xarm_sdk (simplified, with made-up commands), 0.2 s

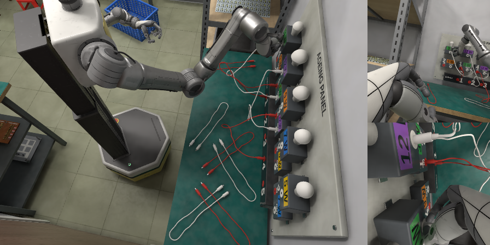R 799 -252 1136, 95 21 -24, -20 -18 -96, 1, tips 18 38 122, 19 62 123, 7 49 68, -11 47 60. L 360 187 940, 17 -84 -52, -90 8 -42, 11, tips 17 -32 122, 18 -70 124, 7 -47 80, -11 -44 71. Base. Camera 143 -786 1868, 15 42 -90, 92 -38 -2
right.set_servo_cartesian([799.4, -252.0, 1136.1, -103.8, -7.5, -75.4])
right.set_gripper_position(8)
right.move_thumb(17.6, 38.1, 122.1)
right.move_index(19.1, 61.7, 123.5)
right.move_middle(7.2, 48.9, 68.0)
right.move_ring(-11.1, 47.0, 59.9)
left.set_servo_cartesian([360.4, 186.5, 939.5, -140.7, -47.9, -126.3])
left.set_gripper_position(89)
left.move_thumb(16.5, -31.6, 122.2)
left.move_index(17.8, -70.2, 123.9)
left.move_middle(7.1, -47.1, 79.6)
left.move_ring(-10.8, -43.9, 70.9)
base.move(0.0, 0.0, 0.0)

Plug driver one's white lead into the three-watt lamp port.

right.set_servo_cartesian([795.4, -248.9, 1136.5, -103.8, -7.5, -75.3])
right.set_gripper_position(12)
right.move_thumb(18.0, 38.9, 121.7)
right.move_index(19.1, 63.7, 123.5)
right.move_middle(7.2, 48.7, 68.5)
right.move_ring(-11.1, 47.0, 60.2)
left.set_servo_cartesian([360.4, 186.7, 939.4, -140.6, -47.8, -126.4])
left.set_gripper_position(91)
left.move_thumb(16.1, -31.8, 122.2)
left.move_index(17.9, -70.5, 123.0)
left.move_middle(7.1, -47.2, 79.8)
left.move_ring(-10.8, -44.0, 70.8)
base.move(0.2, -0.2, 0.0)
